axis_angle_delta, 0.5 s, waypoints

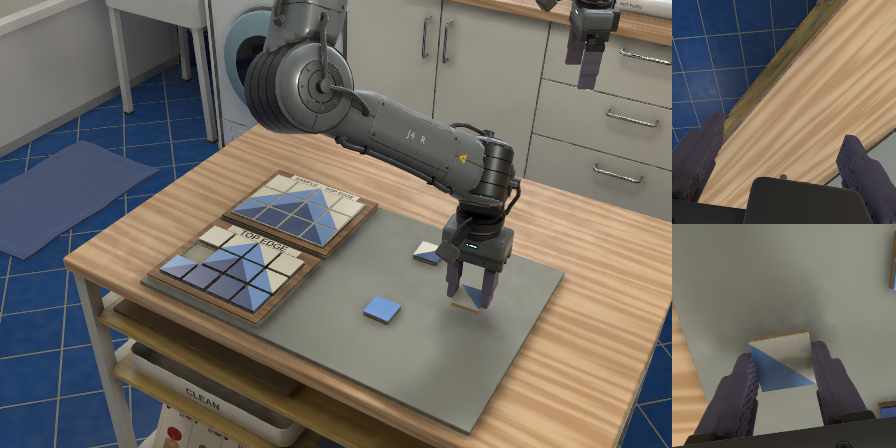R 232 -298 65, 0 0 -100, -90 44 0, 44. L 452 105 253, 0 0 -100, 0 -100 0, 94. Base. Camera 58 -1202 849, -3 81 -59, 100 4 0

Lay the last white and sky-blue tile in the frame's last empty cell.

right position: -16.5 4.7 0.5; rotation: 0.00 0.01 -1.00 34.4; gripper: 3.9
left position: -0.1 0.0 0.0; rotation: 0.93 0.36 -0.08 0.1
base: 0.0 0.0 0.0
